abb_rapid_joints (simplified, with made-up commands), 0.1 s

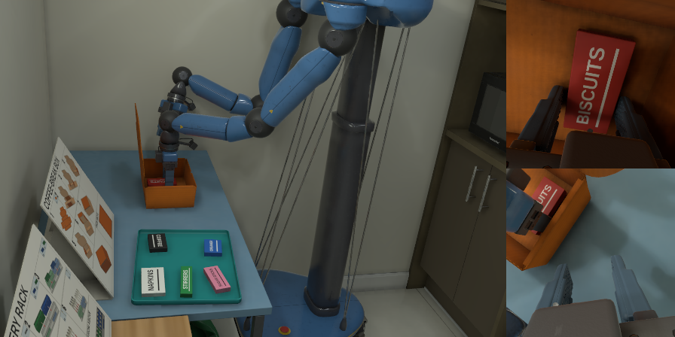R joints 11 6 108 23 -100 -49, 516 -211 936, 28 34 -90, 71 -70 -5, 44. L joints -32 28 59 0 -87 33, 521 -58 817, 0 0 -100, 2 -100 0, 58. Torso joints 735. Base. Camera 720 1686 1648, -26 -88 -40, -97 24 9
T_ROB_R: MoveAbsJ [10.9,6.0,107.9,23.2,-99.9,-48.7], v10, fine, tool0;
T_ROB_R: g_MoveTo 44.4;
T_ROB_L: MoveAbsJ [-31.9,28.1,58.6,-0.1,-86.5,33.0], v10, fine, tool0;
T_ROB_L: g_MoveTo 58.3;
Set_torso [735.2];
Set_base [0.0,0.0,0.0];

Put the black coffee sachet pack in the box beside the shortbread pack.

T_ROB_L: MoveAbsJ [-31.9,27.7,60.0,-0.1,-87.5,33.1], v60, fine, tool0;
Set_base [0.1,0.1,0.0];
